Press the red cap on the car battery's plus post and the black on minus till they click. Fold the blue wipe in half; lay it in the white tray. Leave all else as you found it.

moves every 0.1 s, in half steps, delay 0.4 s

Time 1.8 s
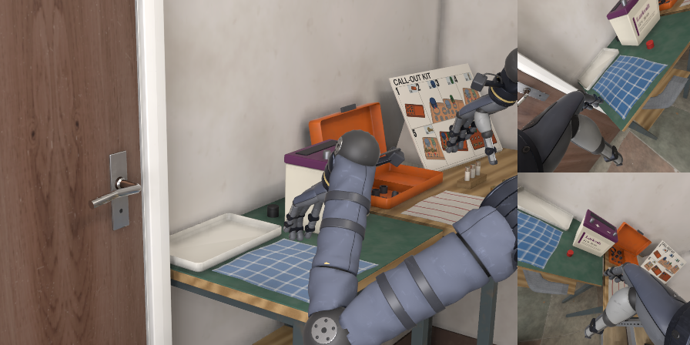C516 R614613680500600500447500585096t515488623i521606624m504606625r487607622l472604602e690606687 L533638615500600500554500416096t515512623i521394624m504394625r487393622l472396602e532650543

hold
B504500500
B515500502
B529500503
B542500504
B552500505
B558500507
B560500507
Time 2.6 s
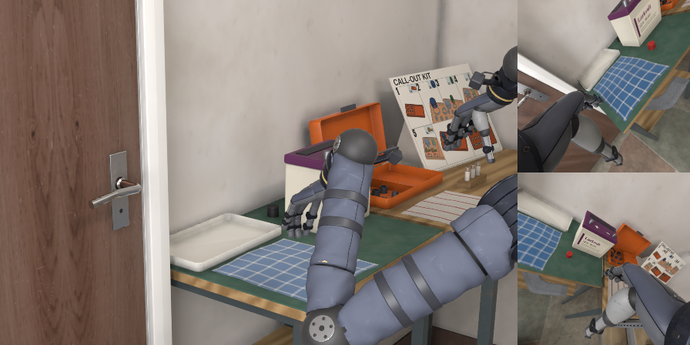C516 R612612682500600500446499584096t515488623i521606624m504606625r487607622l472604602e689606690 L531638617500600500554501416096t515512623i521394624m504394625r487393622l472396602e531650545

B558501507
B553501506
B544500504
B532500501
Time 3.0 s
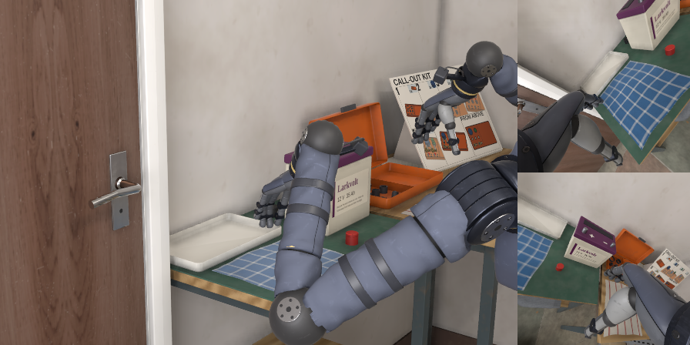C516 R597613702500600500445500584096t515488623i521606624m504606625r487607622l472604602e675606708 L518638635500600500555500417096t515512623i521394624m504394625r487393622l472396602e519650561

B518500502
hold
hold
hold
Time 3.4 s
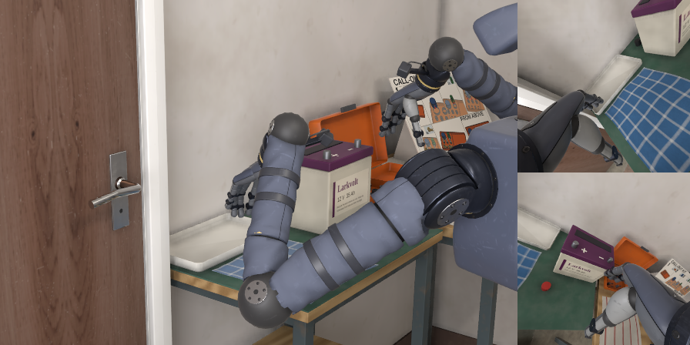C516 R583613719500600500444501583096t515488623i521606624m504606625r487607622l472604602e660606727 L504639651500600500556499417096t515512623i521394624m504394625r487393622l472396602e507650578

hold
hold
hold
hold
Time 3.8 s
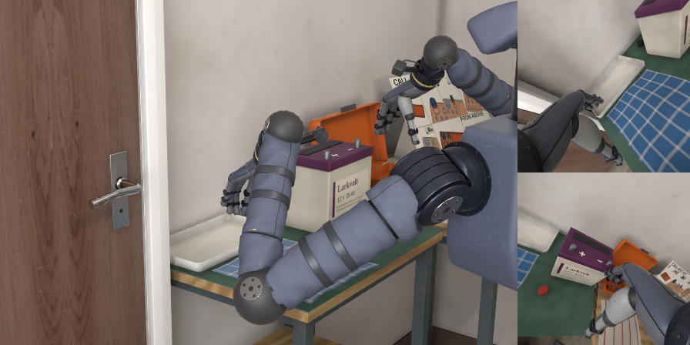C516 R582613720500600500443500582096t515488623i521606624m504606625r487607622l472604602e657606731 L503638652500600500557500418096t515512623i521394624m504394625r487393622l472396602e505650581

hold
Rr500499500
Ri501500500m501500500r500480501l501492504
Ri502500500m502500500r501448487l503463506
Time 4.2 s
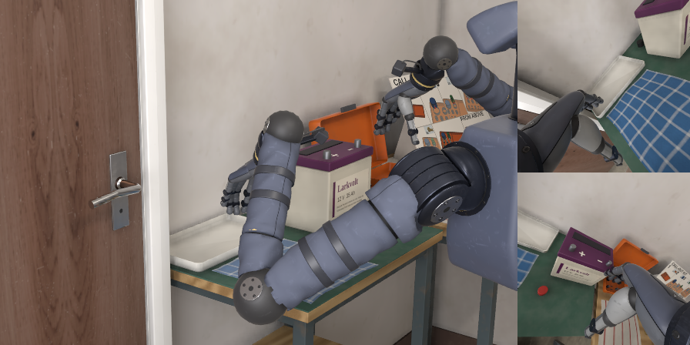C516 R581613721500600500443500582096t515488623i521606624m504606625r487607622l472604602e657606731 L503638653500600500557500418096t515512623i521394624m504394625r487393622l472396602e505650581

Ri502500500r502438457l507439486
Rr502460447l506448460
Rl504475456
Rr501499488l500497472
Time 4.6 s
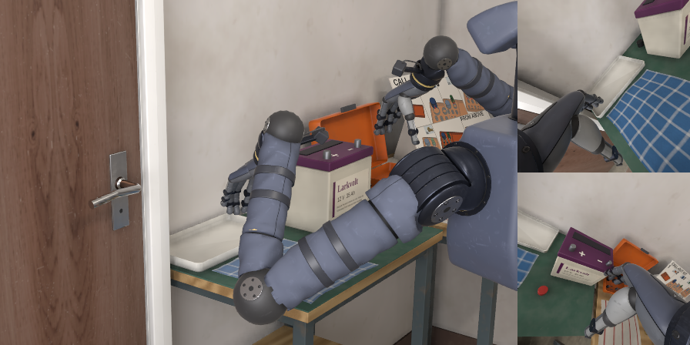C516 R581613721500600500443500582096t515488623i522605624m505606625r487593623l472598605e657606731 L503638653500600500557500418096t515512623i521394624m504394625r487393622l472396602e505650581

Rr500500498l500500492
Rr500500498l501500498
Rr500501497l501500498 Lr500502500
Rr500500498 Li501500500m501500500r500520501l501508504
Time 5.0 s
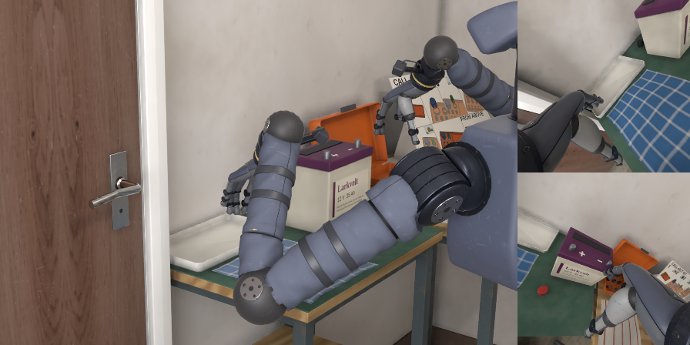C516 R581613721500600500444500583096t515488623i523606624m506606625r490540569l479538566e657606731 L503638653500600500557500418096t515512623i521394624m504394625r487393622l472396602e505650581

Rr500500499 Li502500500r501551487l503537506
Rr500500499l500500499 Li502500500m502500500r502561457l507561486
Lr502540448l506552460
Lr502514464l504525456
Lr501501488l500503472
